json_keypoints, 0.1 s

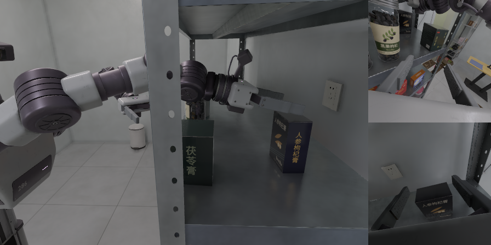R 868 -87 159, 97 2 -23, 2 -100 0, 104. L 505 81 71, 60 -77 -19, -79 -62 2, 74. Camera 665 -602 289, -6 94 -33, 100 6 -2
{"right": {"points": [751.0, -89.7, 186.8, 866.3, -25.0, 159.2, 869.1, -148.9, 158.9]}, "left": {"points": [432.6, 173.9, 94.2, 468.3, 52.1, 72.3, 542.1, 110.2, 70.5]}}

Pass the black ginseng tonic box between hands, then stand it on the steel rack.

{"right": {"points": [763.5, -88.3, 170.2, 877.9, -23.6, 138.8, 880.7, -147.5, 138.4]}, "left": {"points": [433.2, 174.3, 94.1, 468.9, 52.4, 72.1, 542.7, 110.6, 70.3]}}
